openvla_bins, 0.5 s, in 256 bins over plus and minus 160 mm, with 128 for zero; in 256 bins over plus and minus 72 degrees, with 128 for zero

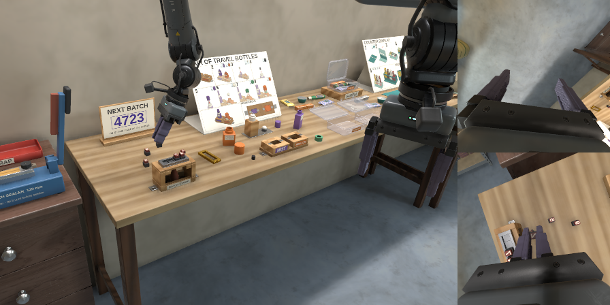R -218 -47 1105, -46 86 24, -43 -45 78, 14. L 272 38 576, -6 88 47, -85 -29 44, 94. Base. Camera 620, 5 -88 -47

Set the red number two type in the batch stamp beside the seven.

162 146 90 128 114 122 0 128 128 128 128 128 128 255 128 128 128
